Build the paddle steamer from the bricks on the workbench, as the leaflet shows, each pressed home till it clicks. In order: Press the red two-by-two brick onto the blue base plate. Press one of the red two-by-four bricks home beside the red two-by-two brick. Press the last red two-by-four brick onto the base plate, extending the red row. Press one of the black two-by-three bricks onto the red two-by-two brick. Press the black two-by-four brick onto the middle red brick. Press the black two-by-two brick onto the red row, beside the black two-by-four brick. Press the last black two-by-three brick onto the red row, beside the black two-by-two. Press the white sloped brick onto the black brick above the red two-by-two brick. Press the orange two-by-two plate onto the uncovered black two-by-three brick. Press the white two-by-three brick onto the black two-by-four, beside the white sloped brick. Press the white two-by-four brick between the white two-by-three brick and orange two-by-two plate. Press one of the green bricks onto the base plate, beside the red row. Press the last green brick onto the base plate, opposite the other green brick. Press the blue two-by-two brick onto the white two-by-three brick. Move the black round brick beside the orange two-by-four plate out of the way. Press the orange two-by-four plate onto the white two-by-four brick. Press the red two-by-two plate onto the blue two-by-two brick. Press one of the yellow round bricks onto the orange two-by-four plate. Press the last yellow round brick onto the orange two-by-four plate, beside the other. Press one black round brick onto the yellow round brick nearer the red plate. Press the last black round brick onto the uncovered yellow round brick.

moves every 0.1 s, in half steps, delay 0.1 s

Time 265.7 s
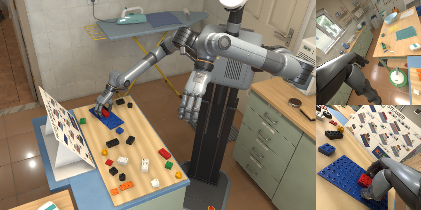C538 R438788596498600496428496431044t517517624i526577624m506577624r487540566e528708656 L538662455500600500534500594096t517513622i529394623m506393625r482393621e633638483

R499472504
R493470508
R493476508
R497488505
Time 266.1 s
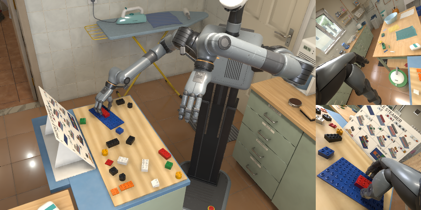C538 R438782597497600496428495431044t517517624i526577624m506577624r487540567e528705658 L538662455500600500534500594096t517513622i529394623m506393625r482393621e633638483

hold
hold
hold
Rt500505500i500496501m500496501
hold
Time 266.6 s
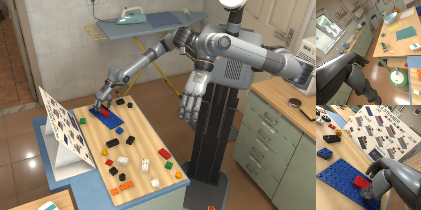C538 R437781597498600496428496431044t517517624i526577624m506577624r487540567e528704658 L538662455500600500534500594096t517513622i529394623m506393625r482393621e633638483

Rt500505500i500495500m500495500
Rt500505500i499493500m500494500
Rt500505500i499494500m500494500
Rt500505500i499494500m500495500
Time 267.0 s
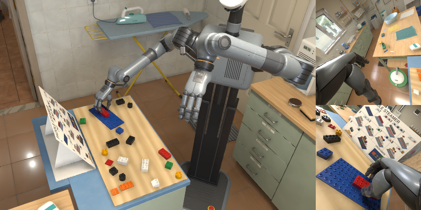C538 R437781597498600496428496431033t517522624i526571625m506571625r487540567e528704658 L538662455500600500534500594096t517513622i529394623m506393625r482393621e633638483

Rt500505500i499493500m500494500
Rt500505500i499493500m500494500
Rt500505500i499494500m500494500
Rt500506500i499493500m500494500
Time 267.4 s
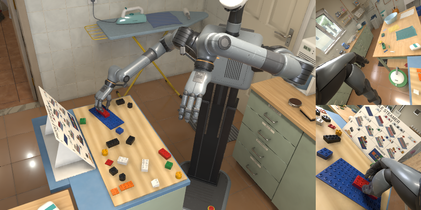C538 R437781597498600496428495431019t517528624i525563625m506564625r487540567e528704658 L538662455500600500534500594096t517513622i529394623m506393625r482393621e633638483

Rt500506500i499493500m500494500
Rt500506500i499493500m500494500
Rt500506499i499494499m500494499
Rt500506499m500495499
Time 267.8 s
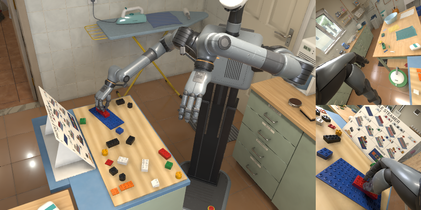C538 R437781597498600496428496431005t517535624i524555626m506556625r487540567e528704658 L538662455500600500534500594096t517513622i529394623m506393625r482393621e633638483

Rt500505500
Rt500504500m500498500
Rt500503499i500498499m500499500
Rt501513495i499492497m500494497r500500498
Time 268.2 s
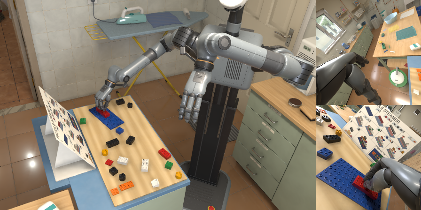C538 R437781597498600496428496431000t517540624i524552625m506552624r487540567e528704658 L538662455500600500534500594096t517513622i529394623m506393625r482393621e633638483

Rt503523489i499487494m500489494r500500497
R500504500t505530485i499483493m500486492
R500512500i499484492r500500497
R500516500t505527486r500500497
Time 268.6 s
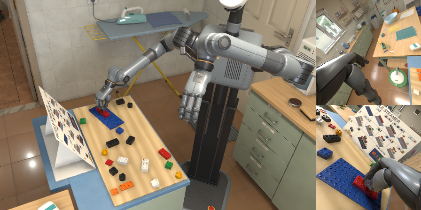C538 R437782597498600496428495431000t516544622i524551625m506548623r487540564e528704658 L538662455500600500534500594096t517513622i529394623m506393625r482393621e633638483

R500518500r500500497
R502520500t505527486r500500497
R502526500r500500497
R500532500
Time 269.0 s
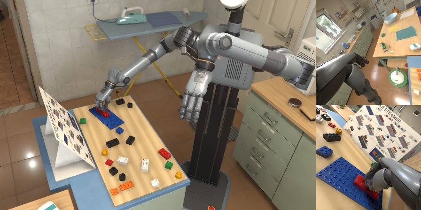C538 R437783597496600496428494431000t516544622i524551624m506548623r487541560e528706657 L539662456500600500534500594096t517513622i529394623m506393625r482393621e633638483

R500538500r500501498
R503540503r500501498
Ri499487494
R505532505r500501499
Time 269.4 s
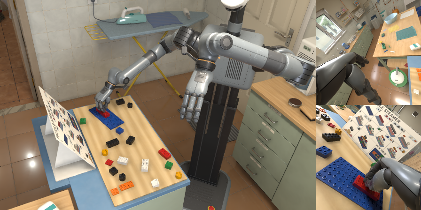C538 R436784597496600495428493431000t515543622i524548623m506548623r487541557e527706657 L539662456500600500534500594096t517513622i529394623m506393625r482393621e633638483

R505522503r500501499
R505512503
R504504501
R502494502
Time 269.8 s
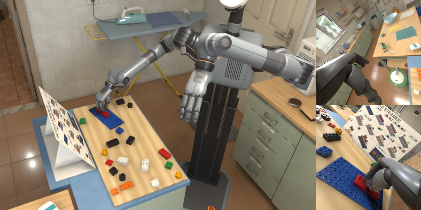C538 R437783597497600495428495431000t516544622i524550624m506548623r486542556e528706657 L538662456500600500534500594096t517513622i529394623m506393625r482393621e633638483

R502486500i499485493
R502484500
R502490502
R500496502 L498500500
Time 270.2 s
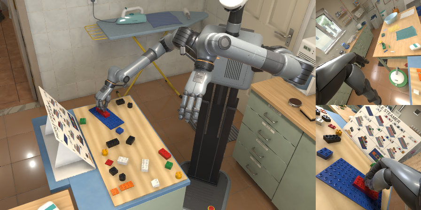C538 R437781597498600496428495431000t516544622i524551624m506548623r486542556e528704658 L538662455500600500534500594096t517513622i529394623m506393625r482393621e633638483

hold
hold
R508500492t504522489i499488494m500492495r500500501
R521500483500502500500t502500498i500504499m500508500r500499504
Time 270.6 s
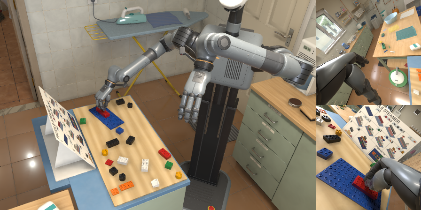C538 R437781597498600496428496431000t516544622i524551624m506548623r486542556e528704658 L538662455500600500534500594096t517513622i529394623m506393625r482393621e632638483

R540500467t501479502i502519502m500524503r500499505
R556500449t501472502i502525501m500528502r500497507 L504500499
R570498435502500500500t500471502i502520500m500521501r500498507
R577498430i501514499m500513499r500499505
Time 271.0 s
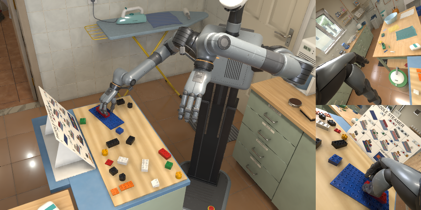C538 R447781589498600496427496432031t517524624i526571626m506572625r487540563e534708657 L538662455500600500534500594096t517513622i529394623m506393625r482393621e632638483

R580498427
R582498426500502500500m500504500r500501501
R582498426
R580498427502500498500e536520476
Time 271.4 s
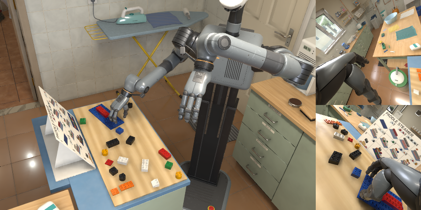C538 R464781573498600497426496432052t517513624i527580625m506581624r487540567e547717651 L538662455500600500534500594096t517513622i529394623m506393625r482393621e633638483

R581498429502500498500e509504494
R581500429e500502498
R581500429e498508492
R581500429500502498500e488512490
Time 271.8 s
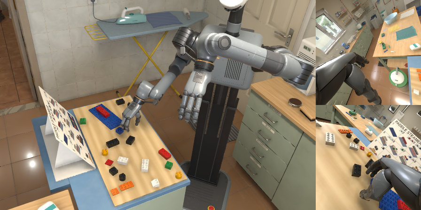C538 R482781558498600498426498432052t517512624i527580625m506581624r487540567e552720647 L538662455500600500534500594096t517513622i529394623m506393625r482393621e633638483

R581500429e490518482
R581500429502500500500e492524473
R582500428e487526468
R582500428502500498500e476528466
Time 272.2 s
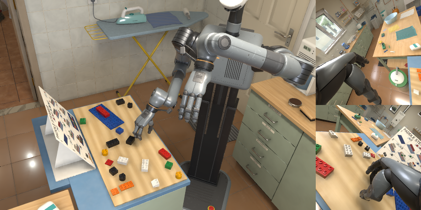C538 R497781544499600499426498433052t517512624i527580625m506581624r487540567e551724643 L538662455500600500534500594096t517513622i529394623m506393625r482393621e633638483

R579498431e481532459
R574500435e476532456
R565500443e484530456
R553500453e485524460
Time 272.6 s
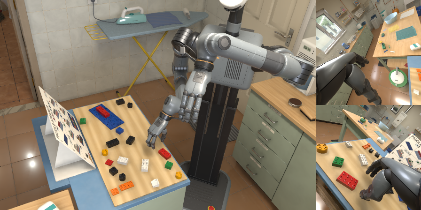C538 R516781527499600500425499433052t517512624i527580625m506581624r487540567e546730635 L538662455500600500534500594096t517513622i529394623m506393625r482393621e633638483

R540500467e483516469
R526500480e483510479
R512504491e489506488
R503506497e495502495
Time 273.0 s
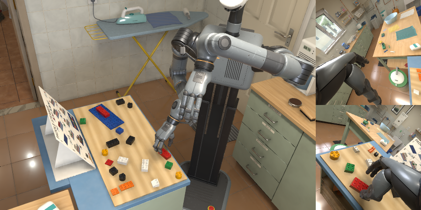C538 R524781521500600500425499433052t517512624i527580625m506581624r487540567e543734628 L538662455500600500534500594096t517513622i529394623m506393625r482393621e633638483

Re500500498
R500502500500502500500
hold
hold
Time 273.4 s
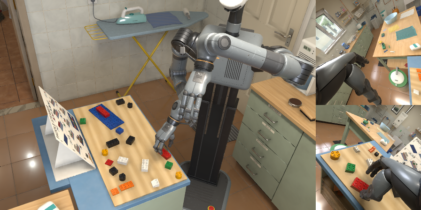C538 R524782521500600500425499434052t517512624i527580625m506581624r487540567e543735627 L538662455500600500534500594096t517513622i529394623m506393625r482393621e633638483

hold
hold
R500510502500498500500t500506500i500495500m500495500
R501520504
R501532504t500506500i500495500m500495500
